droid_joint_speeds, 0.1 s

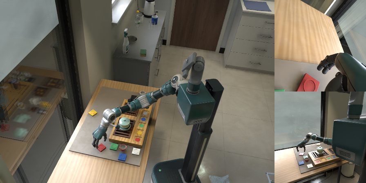R joints 38 21 -34 80 41 -65 -7, 637 -71 68, 1 1 -100, 83 56 1, 63, tips 15 8 124, 24 85 125, 7 85 125, -10 40 66, -22 39 59. Torso joints 714. Base. Camera 703 1066 1538, -20 -73 -66, -97 23 4

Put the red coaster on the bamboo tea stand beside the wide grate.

[-0.06, -0.04, -0.02, -0.18, -0.01, 0.19, -0.11, 0.38, 0.006, 0.044, 0.000, -0.012, -0.028, 0.000, 0.000, -0.021, 0.000, 0.000, 0.000, 0.000, 0.000, 0.000, 0.000, 0.000, 0.000, 0.000, 0.00]
